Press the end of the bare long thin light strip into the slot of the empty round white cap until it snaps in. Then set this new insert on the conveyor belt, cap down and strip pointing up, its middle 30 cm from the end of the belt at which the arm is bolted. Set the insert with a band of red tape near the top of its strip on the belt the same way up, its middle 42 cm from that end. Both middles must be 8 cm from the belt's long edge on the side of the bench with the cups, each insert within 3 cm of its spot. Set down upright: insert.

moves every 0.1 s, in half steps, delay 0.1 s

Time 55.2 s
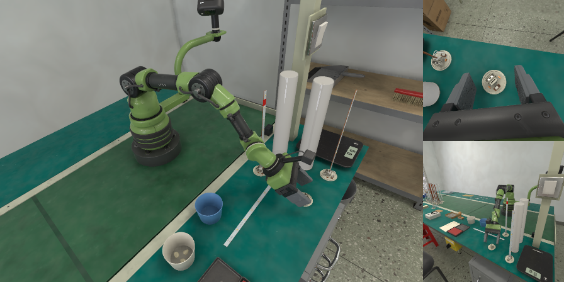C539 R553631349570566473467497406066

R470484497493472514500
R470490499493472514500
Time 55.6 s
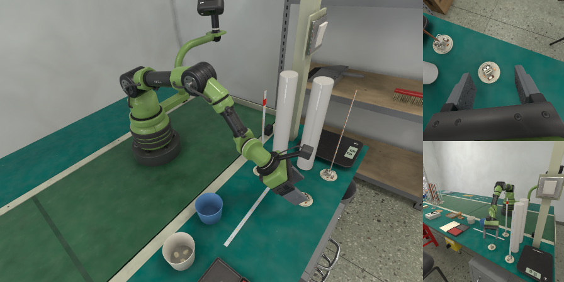C539 R548628349568571482484491402066

R467498500494472517496
R467498500495472515500
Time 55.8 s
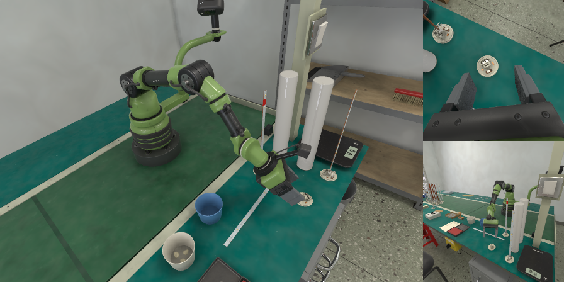C539 R545628349566574486493488401065

R467500500494472517496
R467502500496472518500
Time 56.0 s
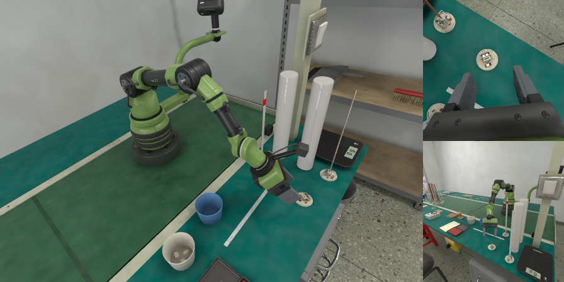C539 R542628349563577490502486401057

R468502498495472520497
R469502496495472520500
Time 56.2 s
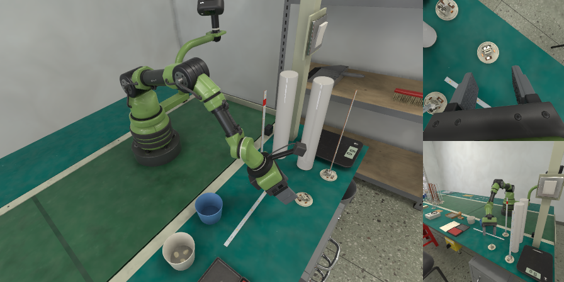C539 R539628349560580495511485402054

R469504496492470521496
R469504496493470523500
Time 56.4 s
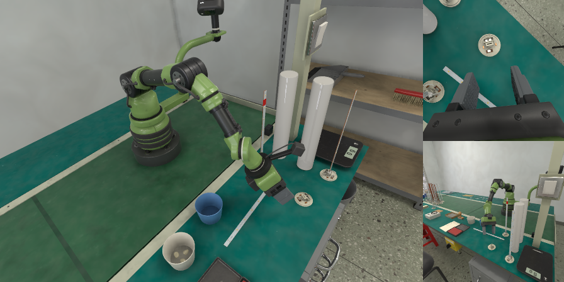C539 R536628348555583498520484403050

R467504495493468525496
R467504495492468527500
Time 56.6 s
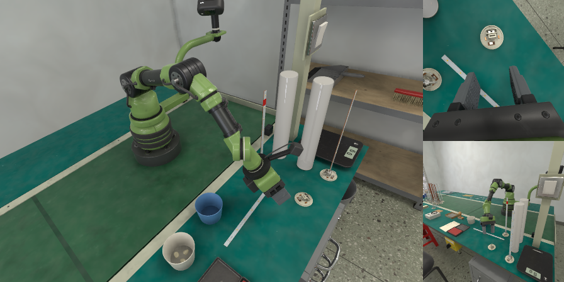C539 R533628348549587501530484406046

R465506495492466527495
R467506495491466529500
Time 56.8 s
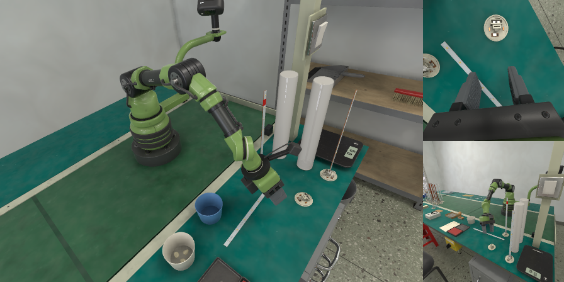C539 R530629347542591503541485410041

R466504493490466531497
R468502494490468531500
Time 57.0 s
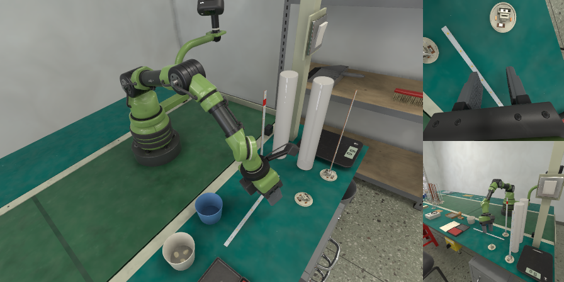C539 R527629347533594505552486415038

R466502493490468531500
R468502494490470531500
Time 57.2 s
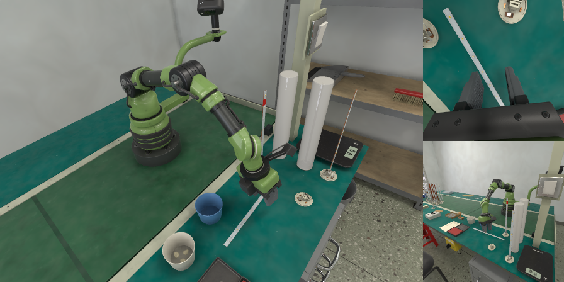C539 R525629346524597505561489421039

R468500492490470531500
R471500491491472529500
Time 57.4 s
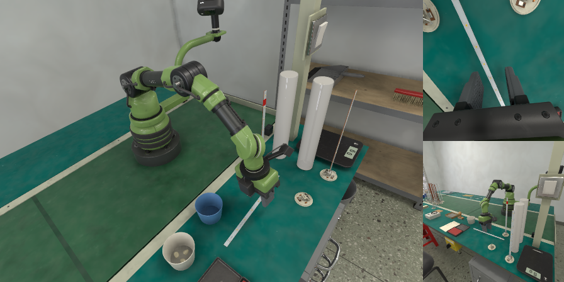C539 R522629346514599503569493428039

R476500491493476525497
R485500495494484517500
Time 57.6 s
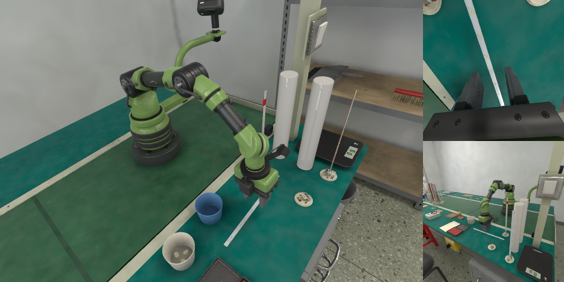C539 R519629345505600502575497434036

hold
hold
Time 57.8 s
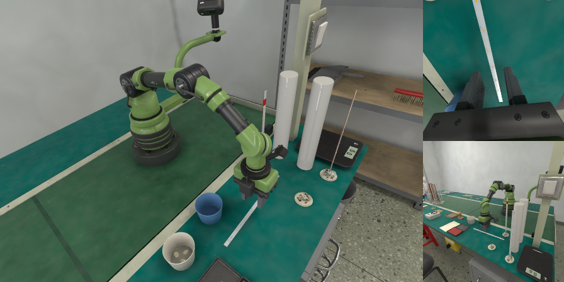C539 R518629344500600500578500438036

R500500500
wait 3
R497520501500500500492
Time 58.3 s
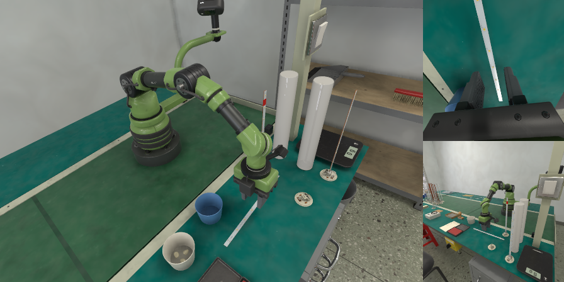C539 R518629344500600500579500438036

R497540501500500500487
R497552501
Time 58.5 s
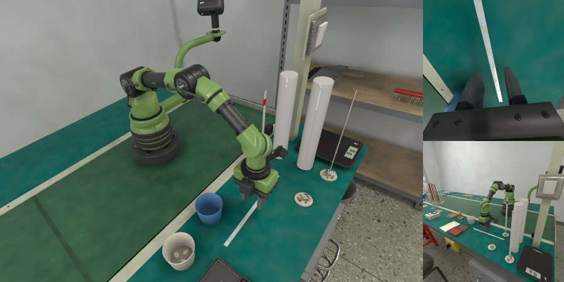C539 R517631344500600500579500438036

R500550500
R499540502
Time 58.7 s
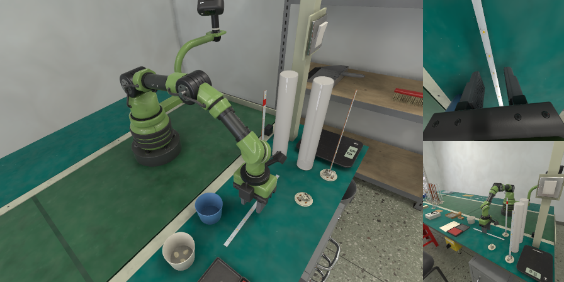C539 R517636345500600500579500438035

R500530500501500498500
R500518500
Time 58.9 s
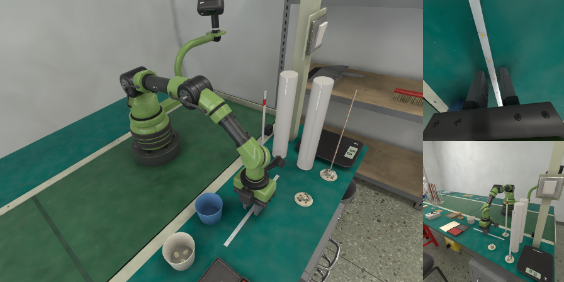C539 R517639345500600500578500438023

hold
hold
